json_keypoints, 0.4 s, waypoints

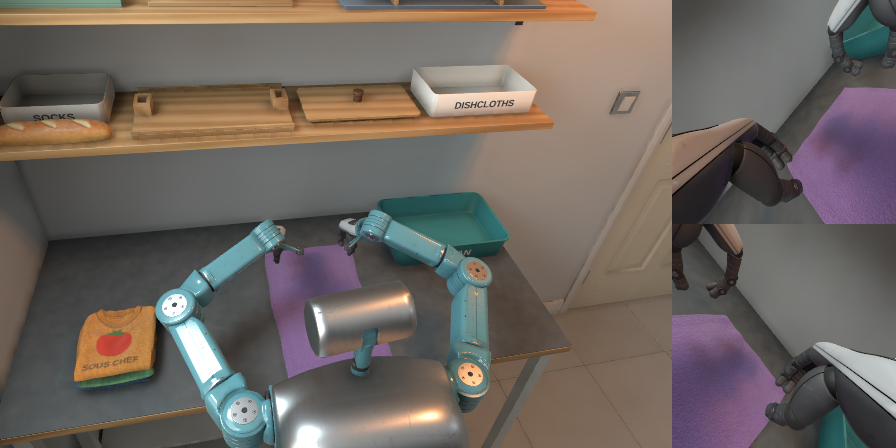R 702 -104 906, 12 1 -99, 96 25 12, 26, tips 15 26 124, 21 67 126, 4 68 125. L 699 107 907, 12 -1 -99, -97 21 -12, 26, tips 15 -26 124, 21 -68 126, 4 -67 125. Base. Camera -387 235 1950, 74 -20 -64, -21 -98 7
{"right": {"points": [687.5, -104.6, 1025.4, 679.6, -109.4, 903.5, 724.1, -97.9, 909.0], "thumb": [15.2, 26.3, 124.2], "index": [21.1, 67.4, 125.6], "middle": [4.3, 67.6, 125.1]}, "left": {"points": [684.7, 108.5, 1026.6, 676.1, 111.8, 904.7, 721.2, 102.0, 910.1], "thumb": [15.1, -26.1, 124.2], "index": [21.0, -67.6, 125.5], "middle": [3.9, -67.4, 124.9]}, "base": [0.0, 0.0, 0.000]}

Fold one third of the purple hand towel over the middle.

{"right": {"points": [548.7, -122.1, 1021.8, 522.5, -127.7, 902.4, 568.3, -116.0, 901.2], "thumb": [15.3, 25.5, 124.3], "index": [21.0, 67.8, 125.6], "middle": [4.3, 67.9, 125.2]}, "left": {"points": [547.7, 117.5, 1022.2, 521.2, 122.3, 903.0, 566.8, 111.4, 901.6], "thumb": [15.3, -25.8, 124.3], "index": [21.5, -67.9, 125.5], "middle": [3.9, -67.6, 125.0]}, "base": [-0.3, 0.0, 0.000]}
